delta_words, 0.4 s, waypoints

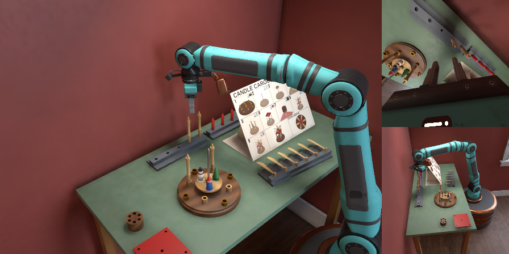R -24 734 1231, 1 100 0, 1 0 100, 33. Camera 961, -2 56 83, 100 4 0

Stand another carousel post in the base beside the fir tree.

R left 16 down 41 away 35 tipaway 0
